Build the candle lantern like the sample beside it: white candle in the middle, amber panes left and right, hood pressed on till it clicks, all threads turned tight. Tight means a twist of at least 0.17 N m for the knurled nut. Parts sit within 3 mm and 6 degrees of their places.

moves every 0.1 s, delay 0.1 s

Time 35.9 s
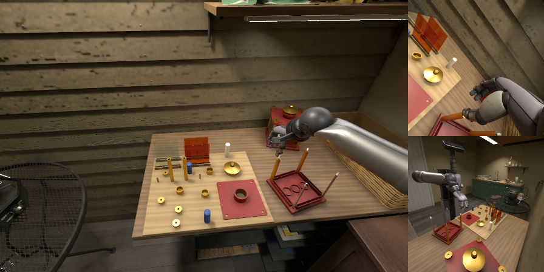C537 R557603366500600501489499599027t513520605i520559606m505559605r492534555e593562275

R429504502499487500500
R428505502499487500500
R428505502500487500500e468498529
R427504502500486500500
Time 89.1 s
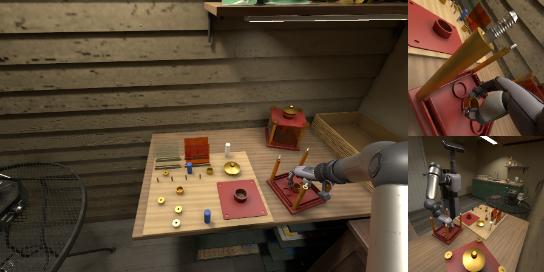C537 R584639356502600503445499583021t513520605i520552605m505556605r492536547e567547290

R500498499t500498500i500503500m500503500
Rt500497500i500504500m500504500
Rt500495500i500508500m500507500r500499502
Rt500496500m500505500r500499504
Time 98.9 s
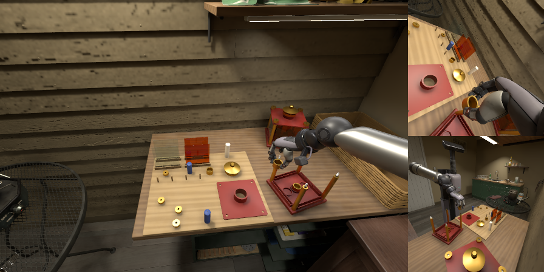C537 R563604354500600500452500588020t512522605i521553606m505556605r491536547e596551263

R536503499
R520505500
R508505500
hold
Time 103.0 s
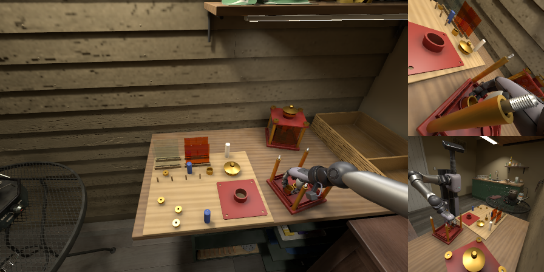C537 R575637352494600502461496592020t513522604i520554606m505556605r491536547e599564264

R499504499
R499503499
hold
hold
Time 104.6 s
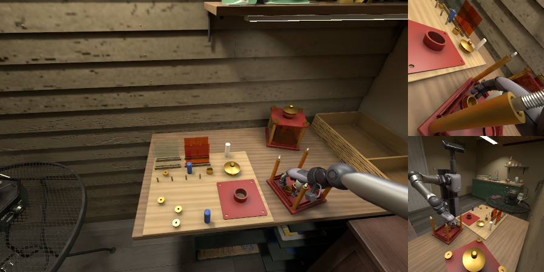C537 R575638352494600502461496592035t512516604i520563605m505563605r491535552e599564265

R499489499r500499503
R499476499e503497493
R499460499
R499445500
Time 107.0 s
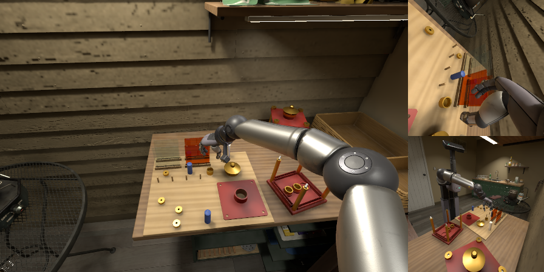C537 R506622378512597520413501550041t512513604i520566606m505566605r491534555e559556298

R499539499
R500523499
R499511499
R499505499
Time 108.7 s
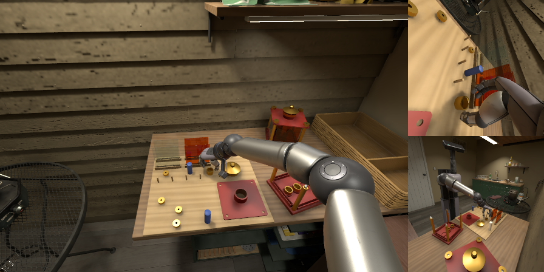C537 R505636378512597521413500549041t512513604i520566606m505566605r491534555e557565301

R500512498t500505500i500495500m500496500
R500509499t500506500i500494500m500495500
R499505499i500494500
R499502499t500504500i500494500m500495500
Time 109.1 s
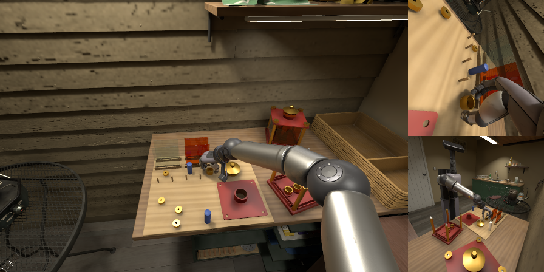C537 R505640378512597521413500549034t512516604i520562606m505563605r491534555e557567301

R499501499t500504500i500494500m500495500
Rt500504500i500494500m500495500
Rt500504500i500494500m500495500
Rt500499500i500499499m500495500
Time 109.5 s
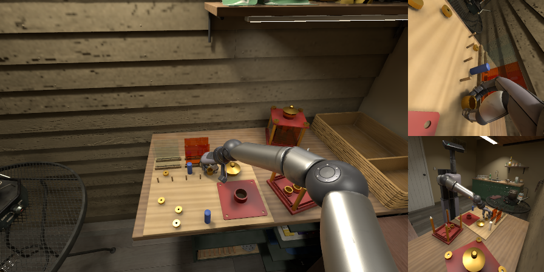C537 R505641378512597521413500549024t512520605i520556606m505556605r491534555e556567302

Rt501506499i499496499m500498499
Rt501513497i499493498m500496498r500500498
Rt502517496i499492498m500496498
Rm500495498r500500498
R499498499t501516495i498491497m500493497r500500498
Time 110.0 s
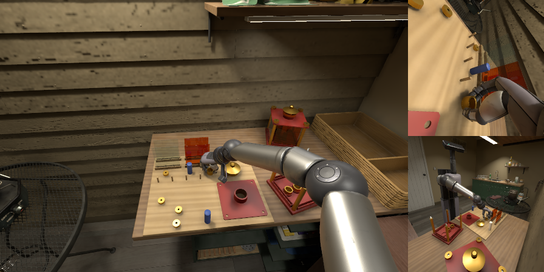C537 R505641378512597521413500549021t513521604i520555606m505555605r491534553e556567302

R499493499t501516495i498490497r500500498
R499485499t502517495r500500498
R499469500r500500498
R499454499r500500498
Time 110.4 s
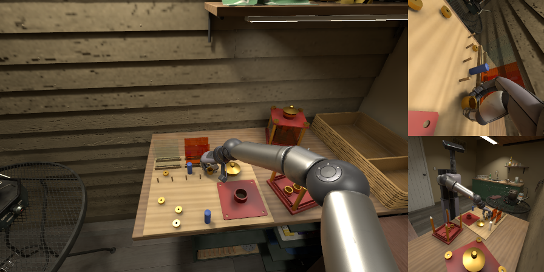C537 R505638378512597521413500550021t512521604i520554606m505555605r491534551e557565301

R500441499t502518495r500501498e508475491
R504435498500501500500m500492497r500501498
R516437496499504501500
R531444493499508501500
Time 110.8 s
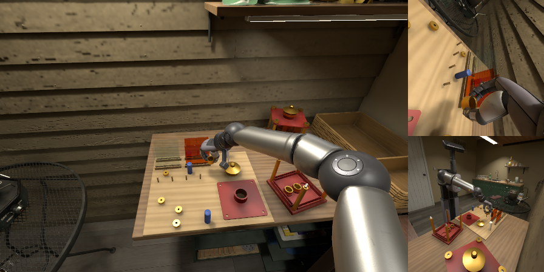C537 R506619378512597521413500550021t512521604i520554606m505555605r491535549e560555297

R547459489499511501500r500501498
R558473487499514500500
R564483486499515500500
R566487485499516501500
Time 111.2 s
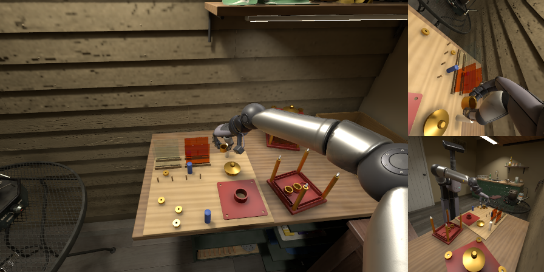C537 R519607375513597519419500559021t512521604i520554606m505555605r491536547e568549291

R566488485499516501500
R566488485499516501500e533496470
R565488486499516501500e531499471
R566489486499516500500e529502471
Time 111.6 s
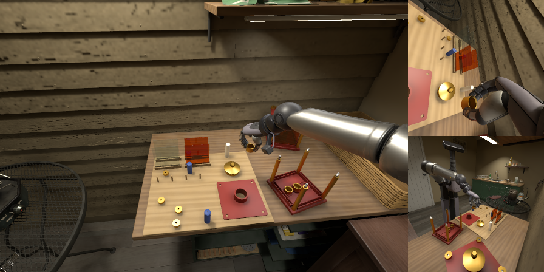C537 R545602370515598515433499574021t512521604i520554605m505555605r491536547e582545278

R566491486498516500500
R566494485498516501500
R566500485499516501500
R565505486499516501500
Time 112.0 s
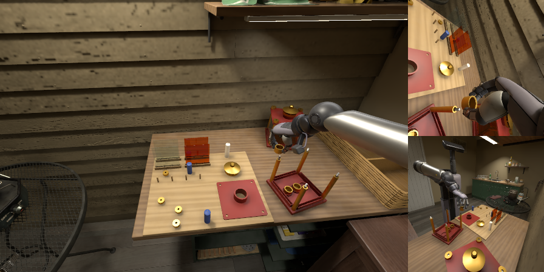C537 R564600365516598511446500584021t512521604i520554605m505555605r491536547e588546271

R562509487499515501500
R556510488499514500500
R541510491500510500500
R526508494500506500500
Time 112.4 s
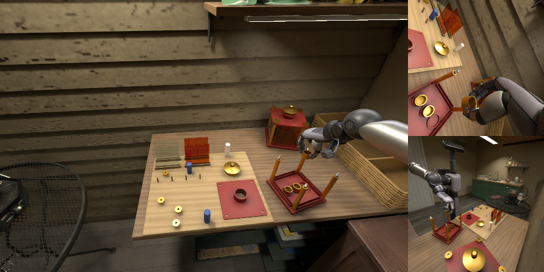C537 R588603360516598506464500593021t512521604i520554605m505555605r491536547e595550263

R512506497500503500500e505508497
R504504498
hold
hold
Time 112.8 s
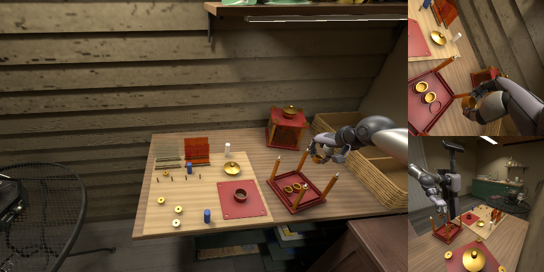C537 R593605359516599506468500595021t512521604i520554605m505555605r491536547e596552262

hold
hold
hold
R499499500
R498499500
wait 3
R499499500501499498500
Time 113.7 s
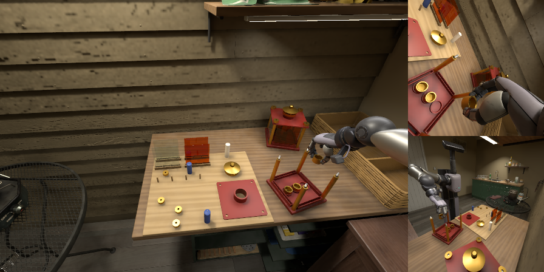C537 R593606359516598506468500595021t512521604i520554605m505555605r491536547e596552262

R498501500501498497500
R498506499501497497500
R498514499501496497500
R499526499
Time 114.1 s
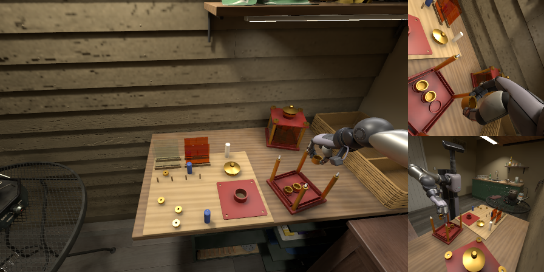C537 R592607359519598507465500594021t512521604i520554605m505555605r491536547e597552262

R499536499
R499544499
R499546499
R499546499
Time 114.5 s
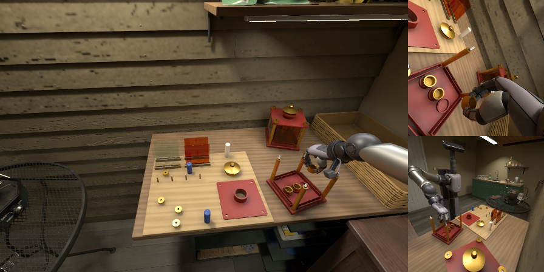C537 R592619359520598508464500593021t512521604i520554605m505555605r491536547e597555263

R499543499
R499534499
R499523499
R499512499
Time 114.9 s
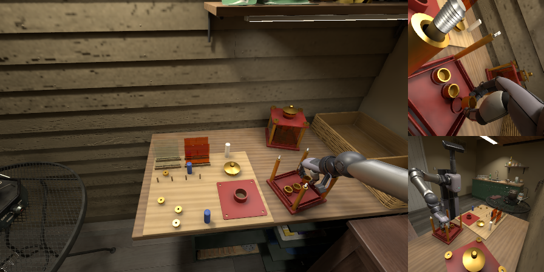C537 R592633359520598508464500593021t512521604i520554605m505555605r491536547e596558267

R499506499e501504500
Re502504499
hold
hold
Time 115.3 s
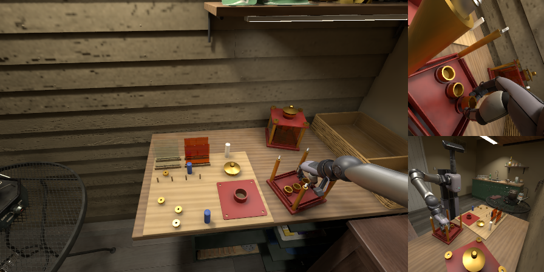C537 R593636359520598508463500593021t512521604i520554605m505555605r491536547e596560268

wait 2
R499500499
R500502499501500499500
R500503499
R499504499
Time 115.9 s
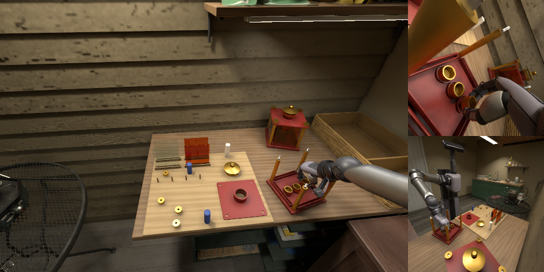C537 R593637359521597508464500593021t512521604i520554605m505555605r491536547e596560268

R499504499500500500500
R499504499
R499504500
R499503500
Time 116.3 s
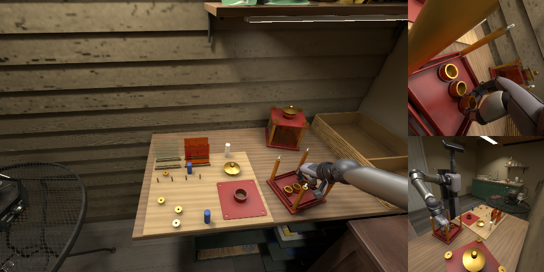C537 R593638359521597508464500593021t512521604i520554605m505555605r491536547e596561269

R499502500
R499500499
hold
hold
hold
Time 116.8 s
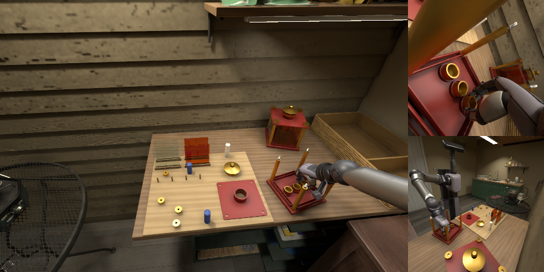C537 R593639359521597509464500593021t512521604i520554605m505555605r491536547e596561269

hold
Rt502509498i500495499m500496499
R499500499500499500500t500499500i500499500m500499500
R499499499t500499500i500502500m500501500
R499499500500500500500t500498500i500503500m500503500
R499499500t500497500i500505500m500504500
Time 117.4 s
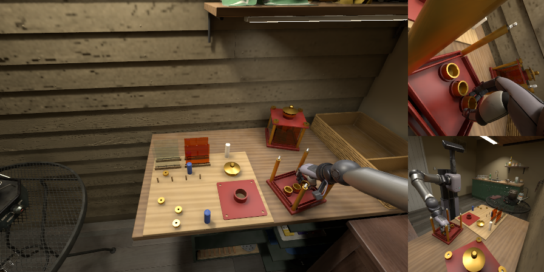C537 R593639359520597509463499593024t512519605i520555606m505556605r491536547e596562269

Rt500495500i500509500m500506500r500499502
Rt500497500i500507500r500498505
Ri500504500r501498506
Rr500499505
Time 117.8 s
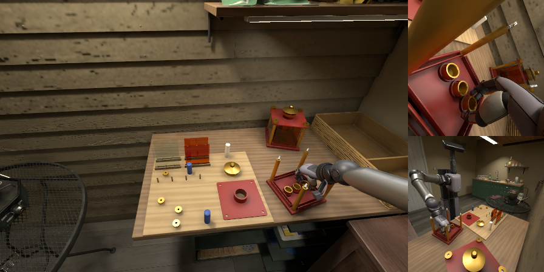C537 R593639359520598509463500593035t512515604i520563606m505562605r491534550e596561269

Rm500501500r500500504
R499496499i500499500r500500503
R499490499
R499477499
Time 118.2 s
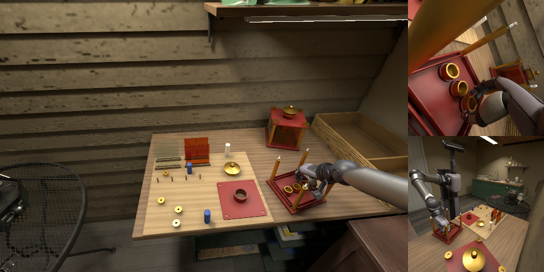C537 R593638359520598509463500593036t512515604i520563606m505563605r492534555e596561268

R499462500
R499448500
R499438499
R499435499e502486485
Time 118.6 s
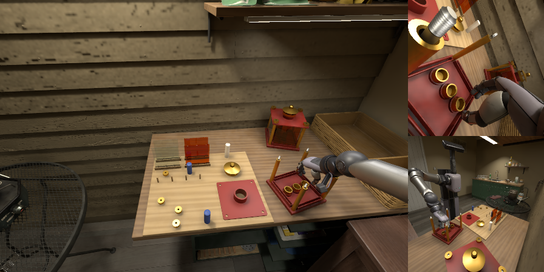C537 R593628359520597509463499593036t512515604i520563606m505563605r492534555e597558266

R499437499
R499447499
R499460500
R499475500
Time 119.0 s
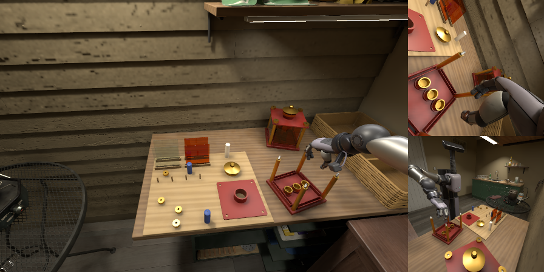C537 R593606359520598509463499593036t512515604i520563606m505563605r492534555e597552261

R499487500
hold
hold
hold
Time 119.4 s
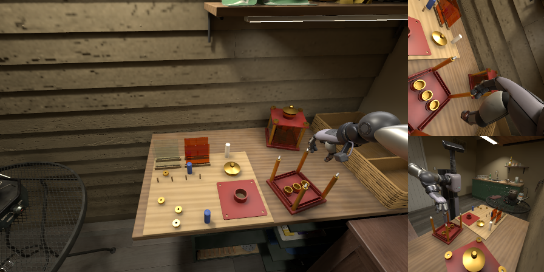C537 R593601359520598509463499593036t512515604i520563606m505563605r492534555e596551261

B501501500
B506508500
B515520499
B524532499
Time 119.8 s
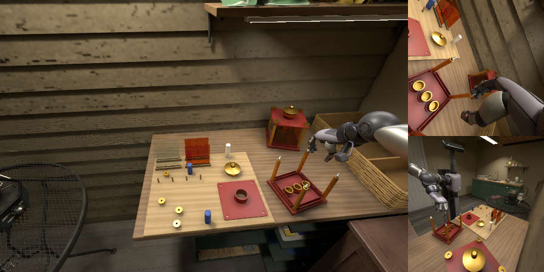C537 R592602360520598509463499593036t512515604i520563606m505563605r492534555e596551261

B529539499
B529538499
B523530499
B513517500
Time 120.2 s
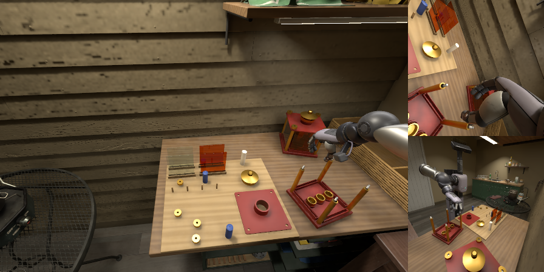C538 R593601359521597508463500593036t512515604i520563606m505563605r492534555e598551260

hold
hold
hold
hold
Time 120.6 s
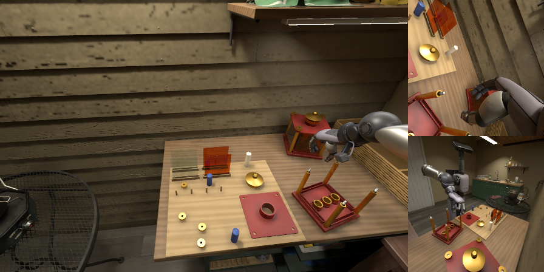C537 R593602359520598509463499593036t512515604i520563606m505563605r492534555e596551261

hold
hold
hold
R499499499t500501500i500499500m500499500
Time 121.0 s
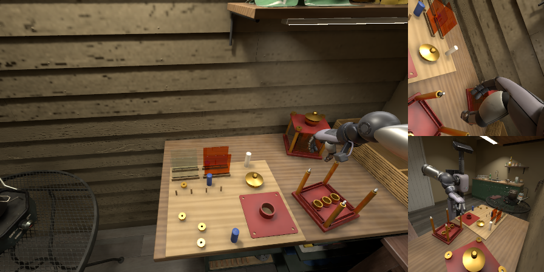C537 R593601359520598509463500593036t512515604i520563606m505563605r492534555e596551261

R495499500500502500500t500502500
R489499500500505500500
R478500501500510501500
R469500501499515502500
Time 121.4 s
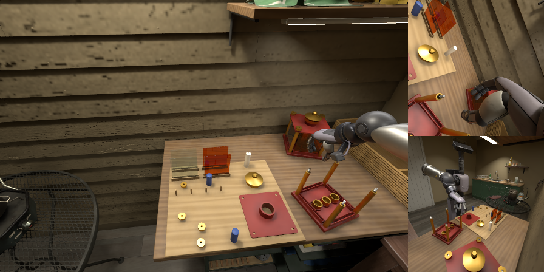C537 R590602359520598507468500595033t512516604i520562606m505562605r492534555e595549261

R460500502499519503500
R455501502499521503500
R452502502500523503500e463466517
R451502502500523503500
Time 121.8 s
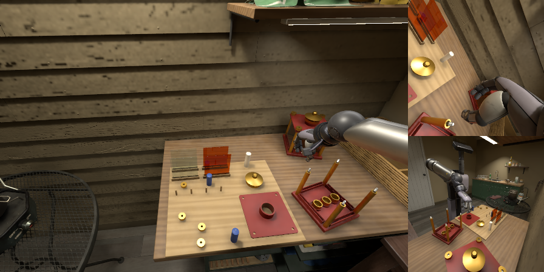C537 R576602360518598502490500600033t512517604i520562606m505562605r492534555e585538266

R451503502500524504500
R451503502501524504500
R452503502501524504500
R452503502501524503500e453486519
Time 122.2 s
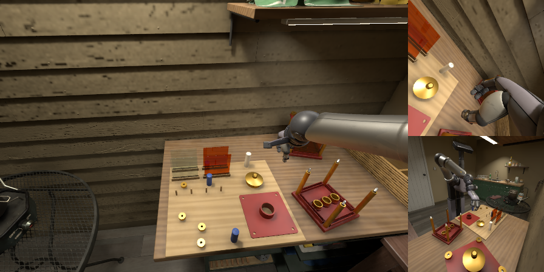C537 R560603361514599498518500598033t512517604i520562606m505562605r492534555e569529273

R452503501501524503500
R451503502501523503500
R451503502502523503500
R451503502502523503500
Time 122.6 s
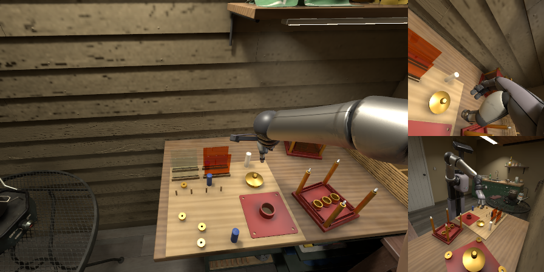C537 R544605362510599496544500590033t512517604i520562606m505562605r492534555e554526280

R451503501502524503500
R452503501502524503500e459509515
R452503501503523503500
R452503501503523503500
